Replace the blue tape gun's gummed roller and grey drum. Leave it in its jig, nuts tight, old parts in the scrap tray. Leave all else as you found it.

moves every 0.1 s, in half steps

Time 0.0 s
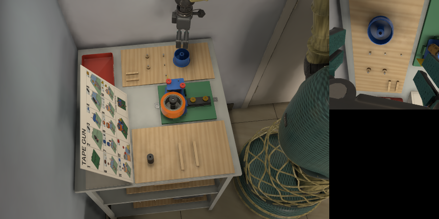C562 R518774485501600500488500401112e627668471

hold
R501496498
R501488498e500490500
R500478500e500478500
R500470500e498468499
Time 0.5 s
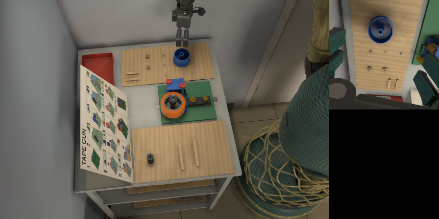C562 R518771485501600500488500401112e627666471

R500462500e500462500
R500452500e502458501
R501448498e504458499
R501454498e503458499
R500458500e500458500
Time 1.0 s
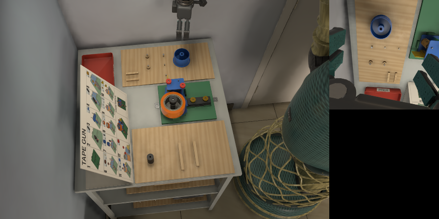C562 R518758485501600500488500401112e628655471

R500458500e500458500
R500458500e500458500
R501458498e500458500
R501458498e500458500
R500456500e500458500
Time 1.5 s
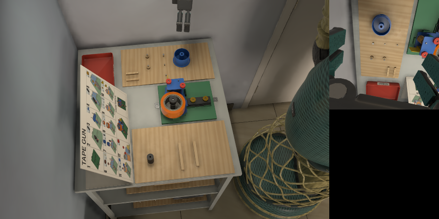C562 R518747485501600500488500401112e628643471

R500460500e500460500
R500464500e497462501
R500462500e500460500
R501458498e500458500
R501458498e500458500
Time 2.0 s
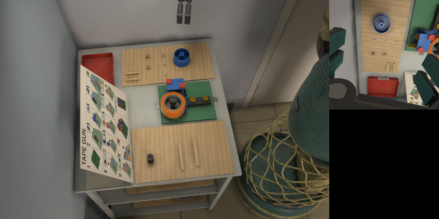C562 R518736485501600500488500401112e628632471

R501456498e500458500
R500456500e500458500
R500458500e500458500
R500460500e498460499
R501460498e498460499
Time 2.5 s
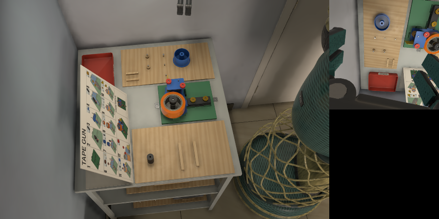C562 R518724485501600500488500401112e628621471

R501464498e497460501
R500468500e495460503
R500478500e496470501
Re498486499
hold
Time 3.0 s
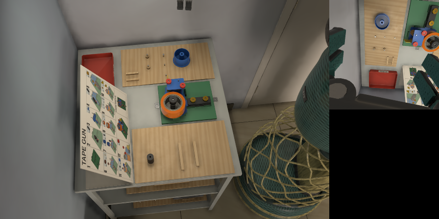C562 R518719485501600500488500401112e627612471

hold
R500496500
hold
R501498498
B500500502
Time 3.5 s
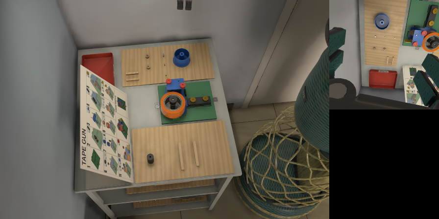C562 R518718485501600500488500401112e627612471

B500500507
B500500515
B500500522
B500500530
R499498497 B500500537
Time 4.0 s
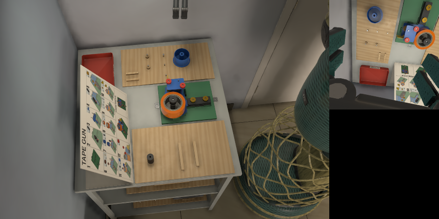C562 R511718472501600500496500400112e623612467

R499498496 B500500543
R499500496 B500500549
B500500555
B500500561
B500500566
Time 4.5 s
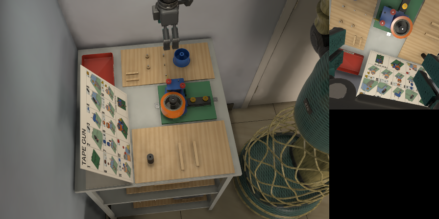C562 R500718435501600500517500401112e610612455

B500500570
R501498498 B500500574
B500500576
B500500580
R501500496 B500500581
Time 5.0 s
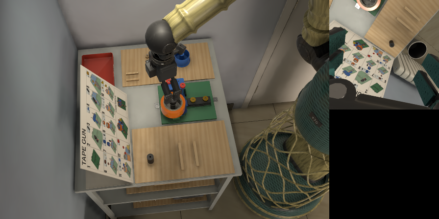C562 R496718382501600500544500410112e597612433

B500500583
B500500583
B500500583
B500500582
B500500581
